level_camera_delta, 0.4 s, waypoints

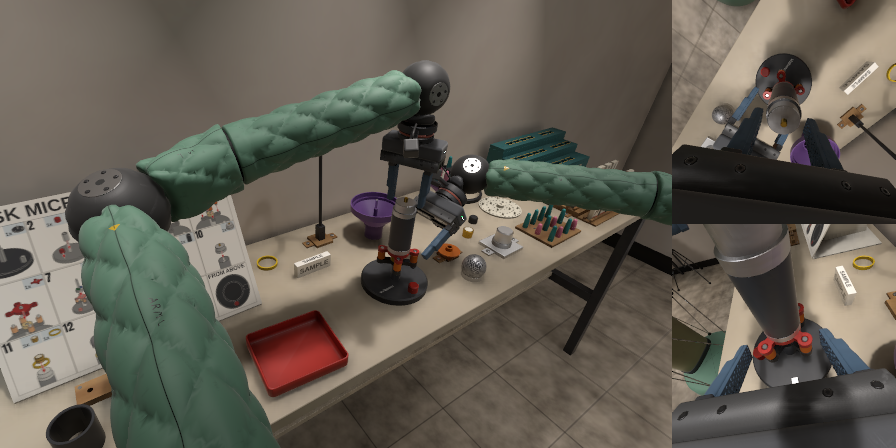R 181 489 706, -65 57 -50, -61 0 79, 85. L 152 366 685, 0 100 0, -87 0 49, 52. Camera 587, 2 54 84, 100 -4 0

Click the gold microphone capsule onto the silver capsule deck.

R550480538512467489463 L446465472499500500500
